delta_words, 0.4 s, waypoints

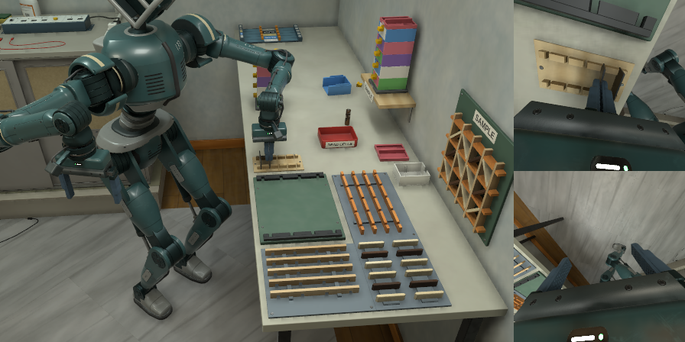R -394 714 892, 1 100 0, -98 1 18, 110. L 30 927 1360, 0 100 0, -100 0 -8, 2. Base. Camera 960, -1 59 81, 100 1 0

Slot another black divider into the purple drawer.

L up 14 away 1 tipaway 0 close 2 B500500500
